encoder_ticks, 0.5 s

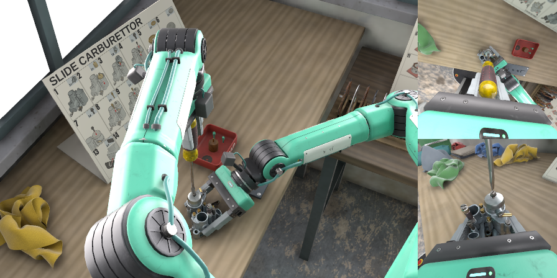R joints 57 51 -73 117 -104 29 -10, 558 -61 20, 34 81 -47, 92 -39 0, 75. L joints 129 2 -113 72 138 -87 72, 573 -69 288, -8 -2 -100, 21 -98 0, 31. Torso joints 503. Base. Camera 139 433 1053, 40 -51 -76, -79 -61 -1
2694,2629,1221,3376,868,2379,1935,75,3517,2074,762,2866,3615,1053,2863,31,503,0,0,2048

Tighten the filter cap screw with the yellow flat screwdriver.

2693,2628,1220,3377,860,2380,1938,65,3515,2075,761,2870,3614,1056,2867,0,503,0,0,2048
